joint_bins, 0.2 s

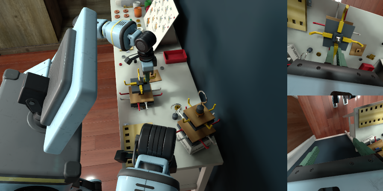R joints 154 44 -96 112 -55 99 -110, 388 -189 1182, 0 0 -100, 0 100 0, 110. L joints 139 72 -109 112 99 -92 40, 436 389 1010, 0 0 -100, -1 100 0, 11. Torso joints 425. Base. Camera 342 -451 1837, 6 66 -75, 99 -13 -3

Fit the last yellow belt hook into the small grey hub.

128 128 128 128 128 128 128 255 127 128 128 128 127 129 126 0 128 128 128 128
